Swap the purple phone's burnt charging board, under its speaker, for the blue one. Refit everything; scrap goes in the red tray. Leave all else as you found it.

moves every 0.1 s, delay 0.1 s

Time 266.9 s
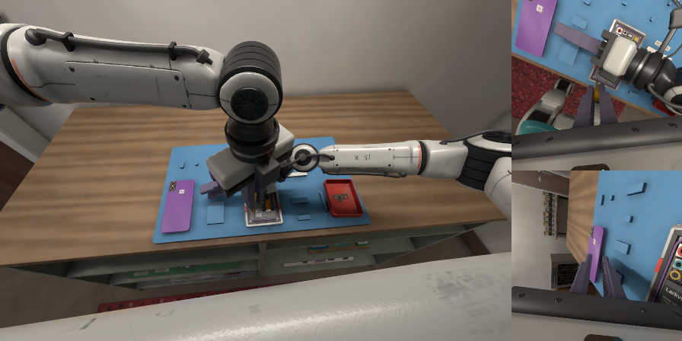C555 R467613312411544493544590504020e597562296 L499595296500600500571500570010e424523293 E492554

L500504500
hold
hold
hold
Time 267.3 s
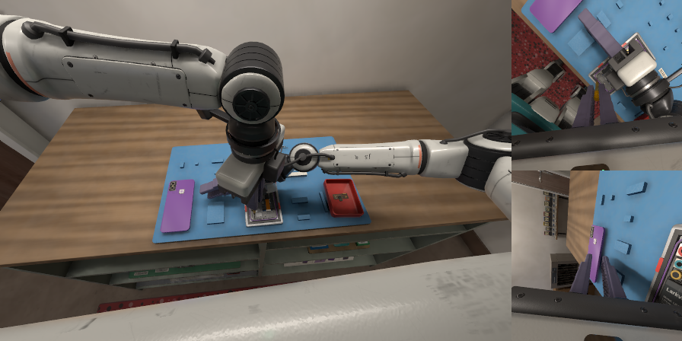C554 R467613312411544493544590504020e597562297 L500595296500600501546500589010e425521293 E492554

L499503500500525500500
L499503501500550500500
L499503501500559500500
L499503501500560500500
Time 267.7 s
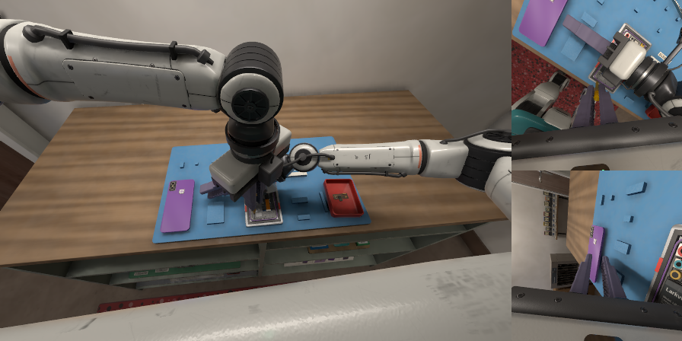C554 R467613312411544493544590504020e597561297 L499595296500600501575500567010e425522293 E492554

L500503502500561500500e500507501
L500503502500561500500
L500503501500561500500
L500503501500560500500e500503500
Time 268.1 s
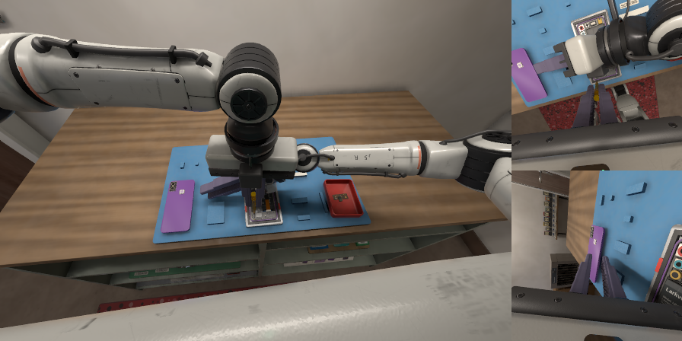C554 R467613312411544493544590504020e597562296 L499596296500600500599500483010e424526293 E492554

L500503501500560501500
L501503500500561501500
L501503500500561500500
L501503500500561500500
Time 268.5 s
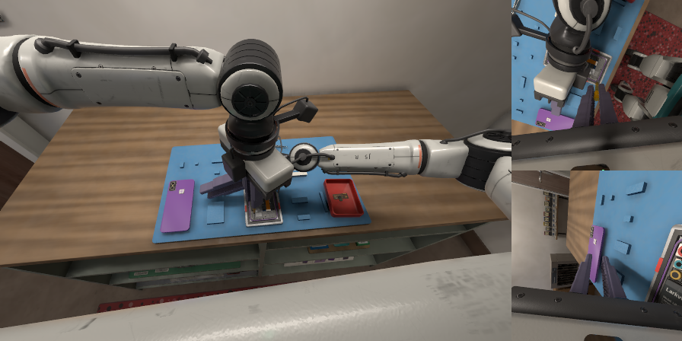C554 R467613312410544493544590504020e597561297 L500595296500600500549500413010e424526293 E492554

L500503500500561500500e500502500
L500503500500560500500
L500503500500560500500
L500503500500561500500
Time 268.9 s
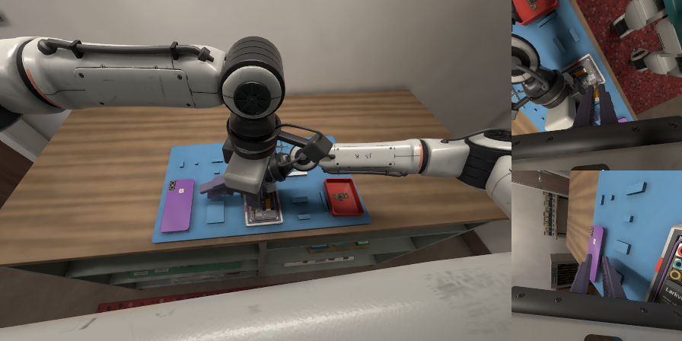C554 R467612312411544493544590504020e597561297 L500594296500600500462500408010e425527293 E492554

L500503500500561500500e502504501
L500503500500560500500
L500503499500560500500
L500503499500560500500
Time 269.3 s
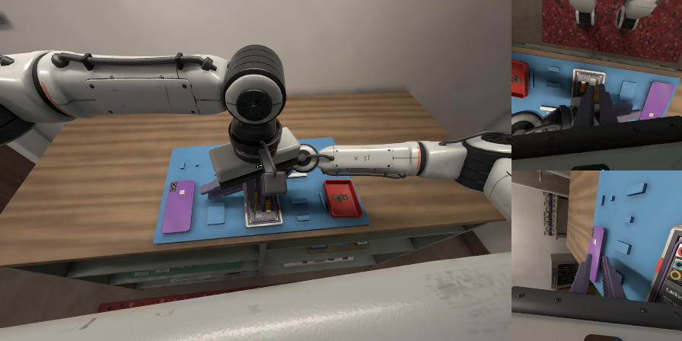C554 R467614312410544493544590504020e596562296 L500597296500600500404500473010e425531294 E492554

L499503499500560500500
L499503499500560500500e498501499
L499503499500560500500
L499503500500556500500
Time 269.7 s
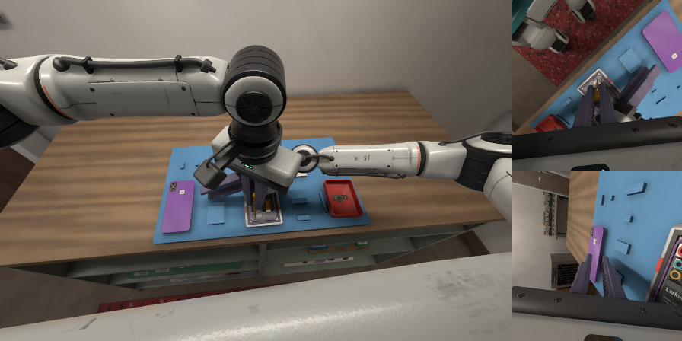C554 R467612312411544493544590504020e597561297 L500594296500600501426499567010e425529294 E492554

L499503500499536500500
hold
L500502500500502500500
hold
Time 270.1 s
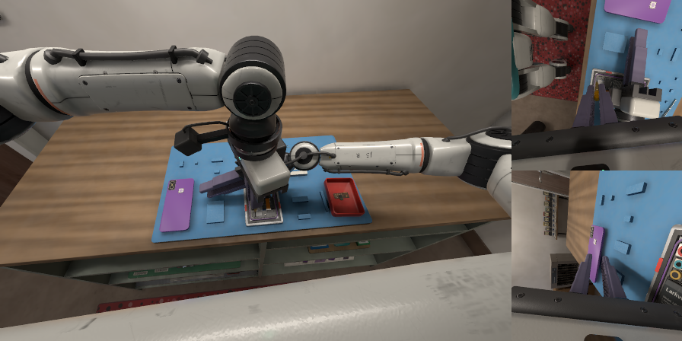C554 R467611312411544493544590504020e597560297 L500594296500600500460500592010e425530294 E492554

hold
L500498500
L499495500
L499495500
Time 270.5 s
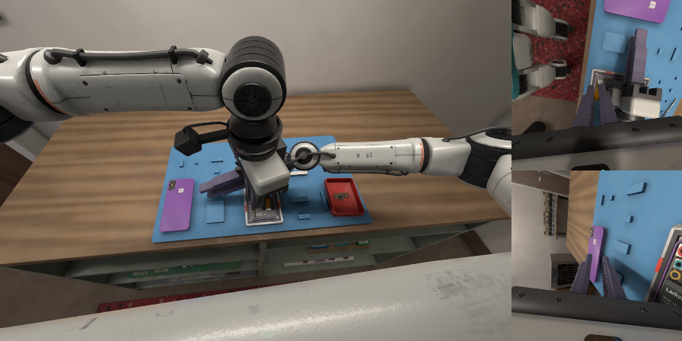C555 R467611312411544493544590504020e597560297 L500594296500600500460500592010e425530294 E492554

L499497500
L499498500
hold
hold
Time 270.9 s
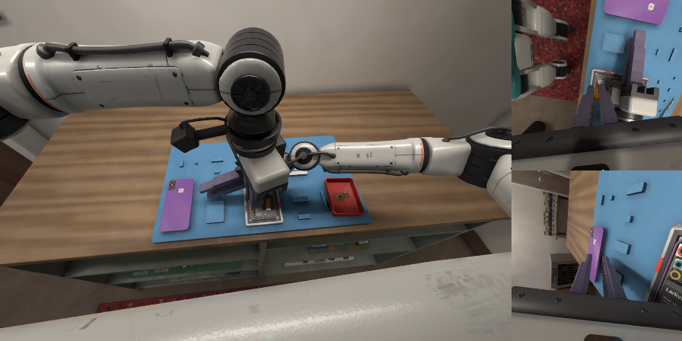C555 R467611312410544493544590504020e597560297 L500592296500600500460500592010e425529293 E492554

hold
hold
hold
L501499500
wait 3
L500500500500476500500
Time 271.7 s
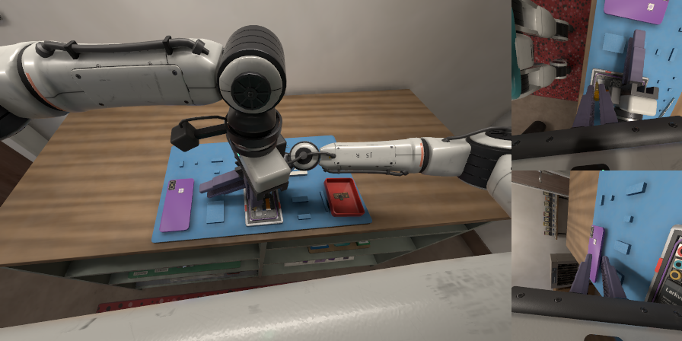C555 R467611312411544493544590504020e597560297 L500592296500600500460500592010e425529294 E492554

L500500500500452500500
L501500500500444500500e501496500
L501500500500443500500
L501500500500443500500
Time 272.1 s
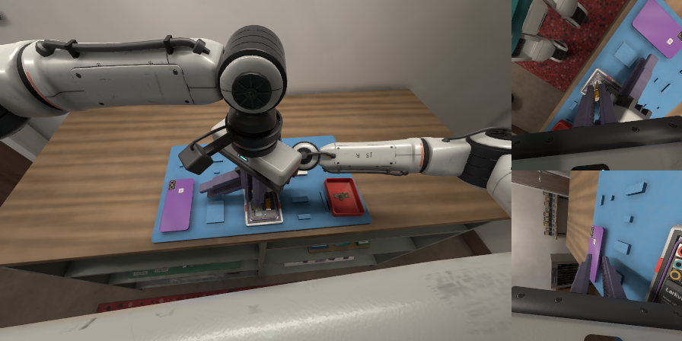C555 R467612312411544493544590504020e597561297 L500592296500600500411500546010e425528294 E492554

L501501500500447500500e501496500
L500500500500467500500
L500500500500488500500
hold
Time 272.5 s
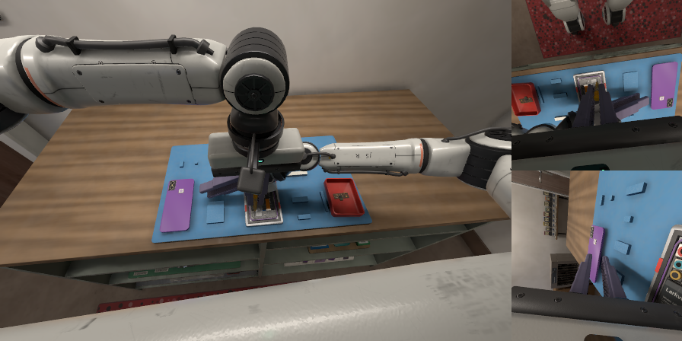C555 R467612312410544493544590504020e597561297 L500592295500600500401500488010e425527293 E492554

hold
hold
L500500501500478500500
L500501501500455500500
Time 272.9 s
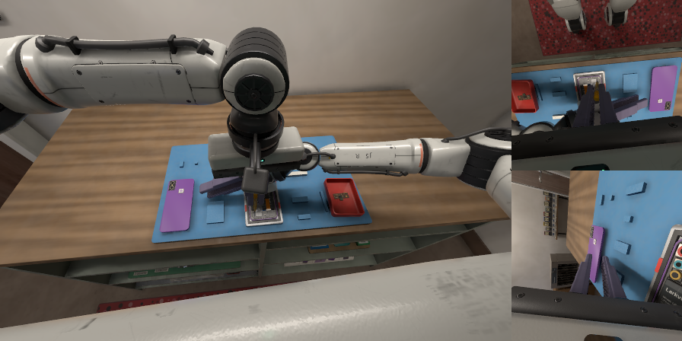C555 R467612312411544493544590504020e597561297 L500592296500600500402500482010e425527294 E492554

L500501501500447500500e498494499
L500501501500446500500
L500500501500446500500
L500500501500446500500
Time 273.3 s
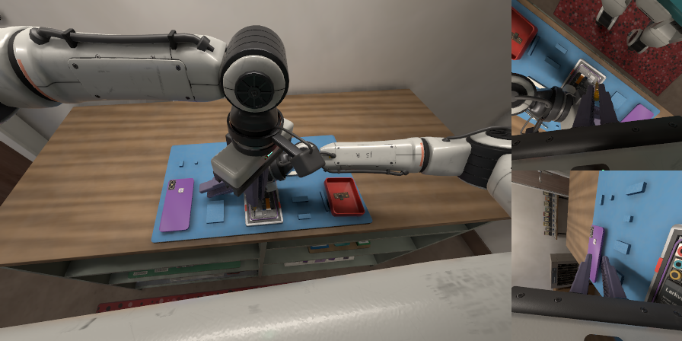C555 R467611312411544493544590504020e597560297 L500592296500600500445500417010e425525293 E492554

L499500501500446500500e499493499
L499500501500446500500
L499501500500446500500
L499501500500446499500
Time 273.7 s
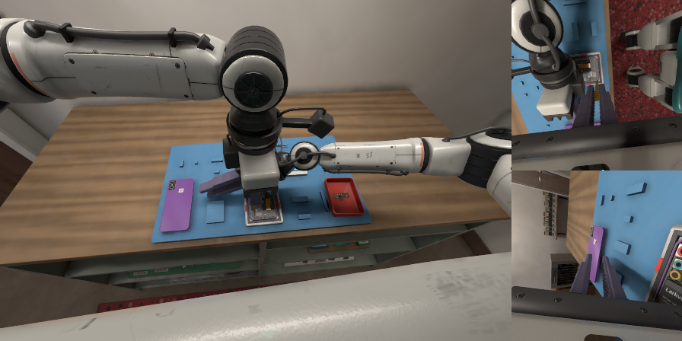C554 R467611312411544493544590504020e597560297 L500592296500600500523500403010e425523293 E492554

L499500500500446499500e498492498
L499500500499446500500
L500501500499446500500
L500501499500446500500
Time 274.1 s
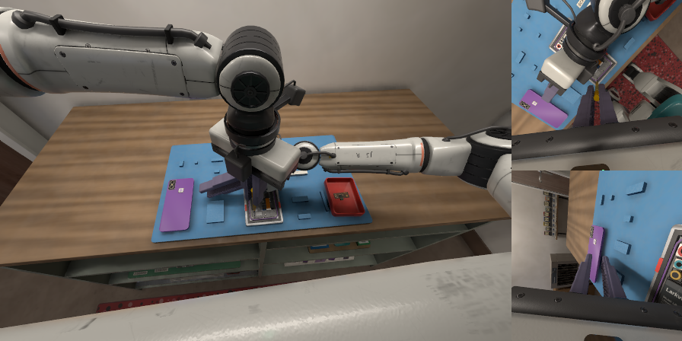C554 R467611312411544493544590504020e597560297 L500592296500600500587500450010e424520292 E492554

L499500499500446500500
L499500499500446500500e499490498
L500501499500446500500
L500500499500447500500
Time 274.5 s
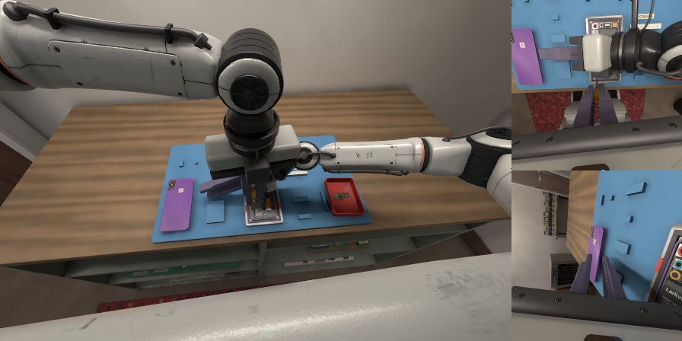C555 R467611312411544493544590504020e597560297 L499593296500600500596500530010e425518292 E492554

L500501499500446500500
L500501499500450500500
L500502500500469500500e501494499
L500504500500489499500
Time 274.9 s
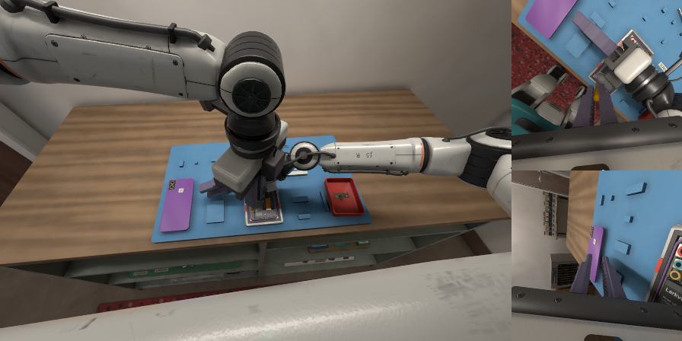C555 R467611312411544493544590504020e597560297 L499593296500600500550500586010e425515291 E492554

hold
L500502500500500500500
hold
hold
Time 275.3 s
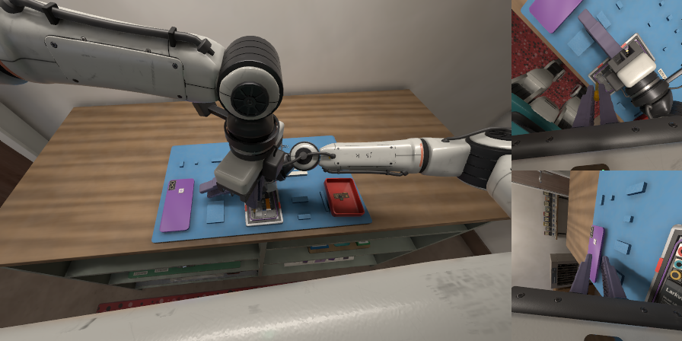C554 R467612312411544493544590504020e597561297 L499594296500600500546500589010e425514291 E492554

hold
hold
hold
L500502500500525500500
L500502501500550500500
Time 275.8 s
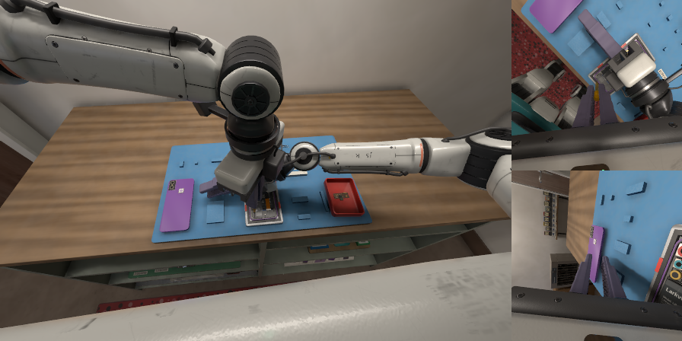C554 R467612312411544493544590504020e597561297 L499594296500600500550500587010e425515292 E492554

L500502501500560500500
L500502501500561500500e498507501
L500502501500560500500
L500502501500560501500
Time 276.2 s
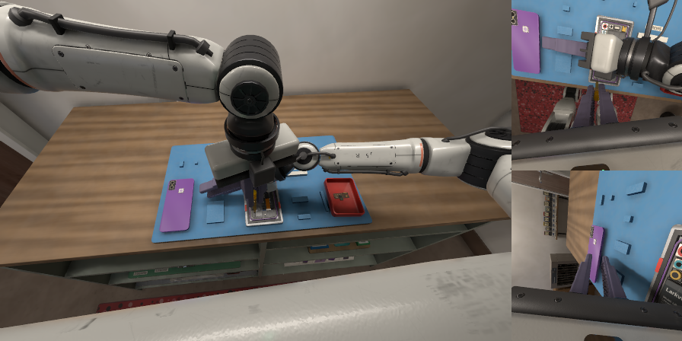C554 R467612312411544493544590504020e597561297 L500594296501600500596499528010e425518292 E492554

L500502501500561501500
L500502500500561500500e499506501
L501502500500560500500
L501502500500560500500
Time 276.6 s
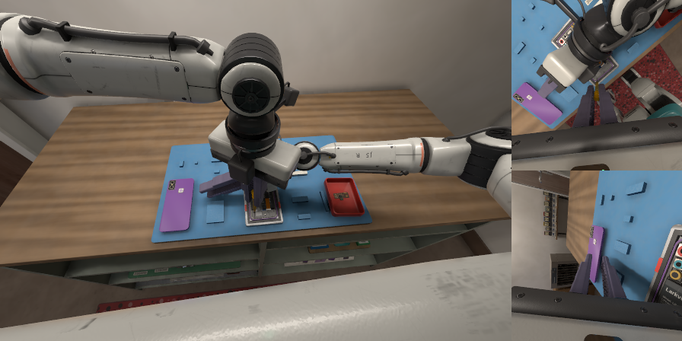C555 R467611312411544493544590504020e597560297 L500594296500600500582500442010e425521293 E492554

L501502500500561500500
L500502500500561500500e501506501
L500502499500561500500
L500502499500560500500
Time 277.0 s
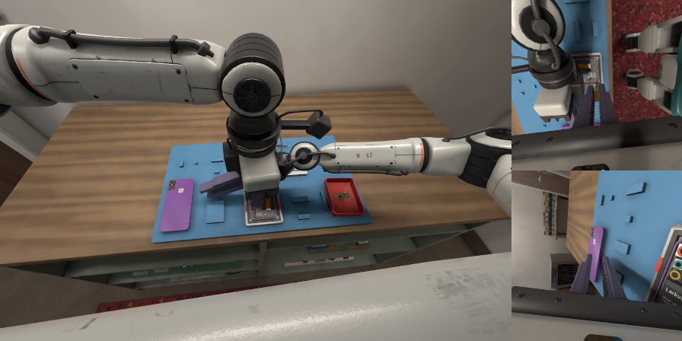C555 R467612312411544493544590504020e597560297 L500594296500600500506500400010e425524293 E492554

L500502499500560500500
L500502500500561500500e500502500
L500502499500561500500
L499502499500561500500
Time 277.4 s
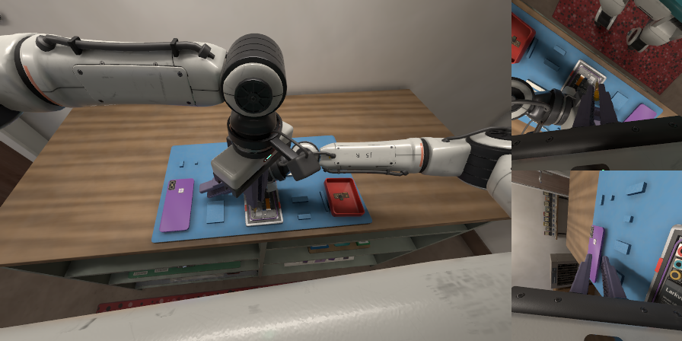C554 R467611312411544493544590504020e597560297 L500594296500600499425500433010e425525293 E492554

L499502499500561500500
L499502500500560500500e498503500
L500502500500560500500
L499502500500561500500
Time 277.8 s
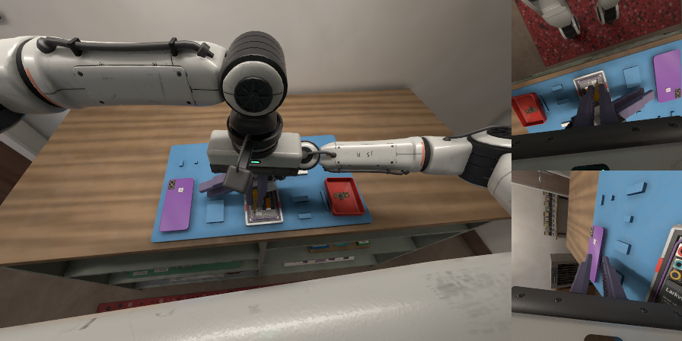C554 R467611312411544493544590504020e597560297 L500593296500600500404500527010e425527294 E492554

L499502500500561500500
L499502500500556500500e498502500
L499502500500536500500
hold
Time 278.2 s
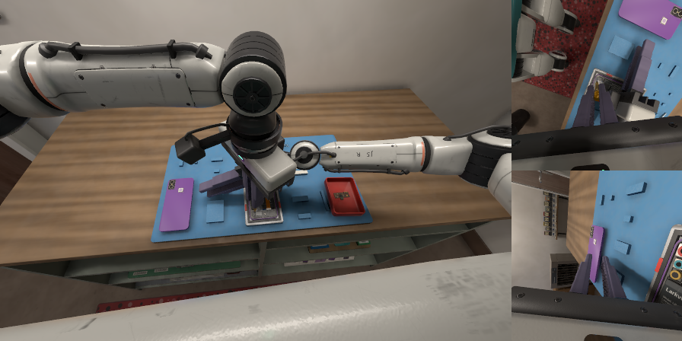C555 R467611312411544493544590504020e597560297 L500593296500600500449500586010e425528294 E492554

L500502500
hold
L500502500500501500500
hold
L500501500
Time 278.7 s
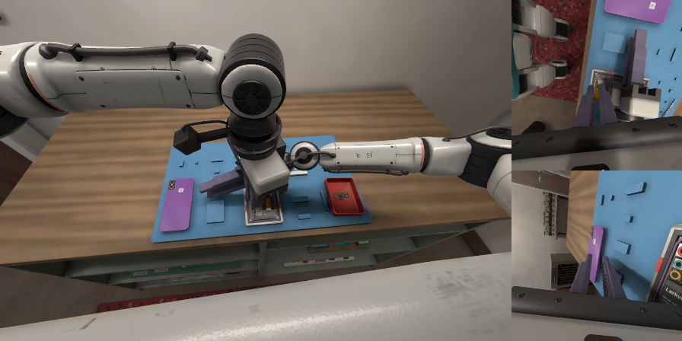C554 R467611312411544493544590504020e597560297 L500594296500600500460500592010e425529294 E492554

L500499500
L500496500500496500500
L502496500500475500500
R501500500 L503498500500453500500
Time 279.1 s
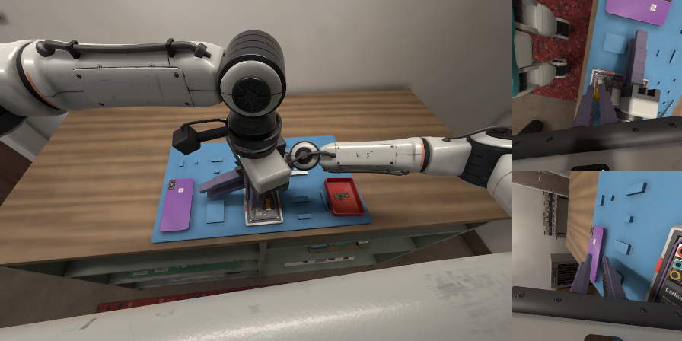C555 R467611312411544493544590504020e597560297 L500593296500600500453500588010e425528293 E492554

R507500501 L504500501500444500500
R513500502 L504500501500441500500e502494500
R516501502 L504500501500441500500e502492500
R515500501 L503500500500441500500
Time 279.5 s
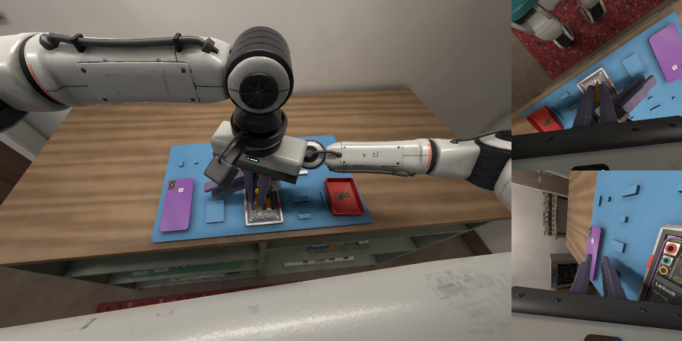C555 R471611312411544493544590504020e599560295 L502592296500600500403500523010e426527294 E492554

R509500500 L503501500500441500500
L502501501500440500500
L502500502500440500500e503495500
L503499501500441500500
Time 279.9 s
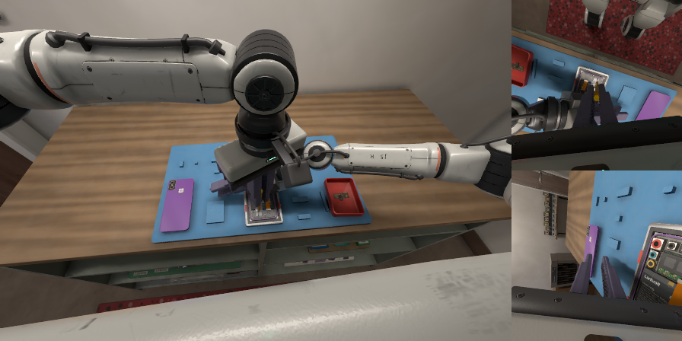C555 R474612312410544493544590504020e603561293 L503593296500600500421500438010e428526294 E492554

L502499501500441500500e502492499
L502500501500441500500
L502500501500441500500
L502500501500441500500e500492499
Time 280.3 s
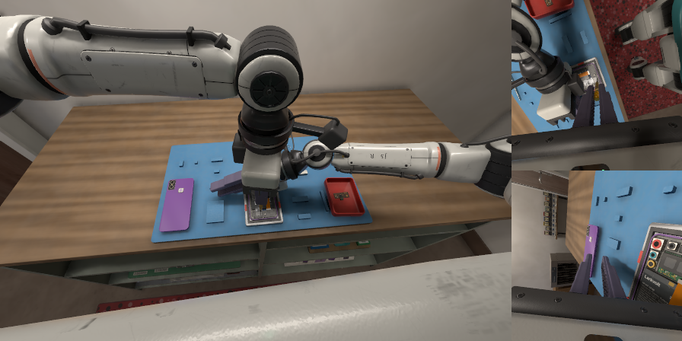C555 R474611312411544493544590504020e603561293 L504592297500600500510500401010e429522293 E492554

L502500500500441499500
L502500500500440499500
L501500500499440500500
L502500500499441500500e503491499
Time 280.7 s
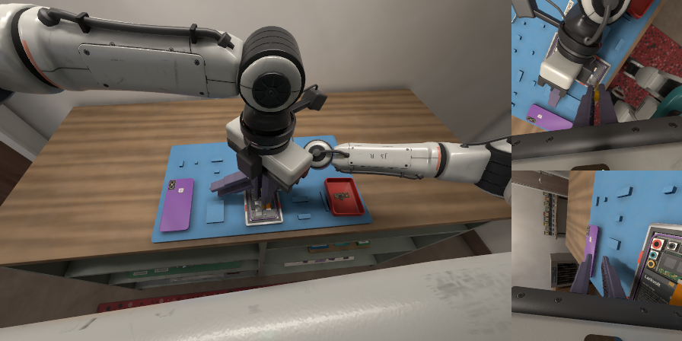C555 R474611312411544493544590504020e603561293 L504593297500600500578500437010e429520293 E492554

L502500500500441500500
L502500499500441500500
L502500499500441500500e503491498
L502500500500440500500
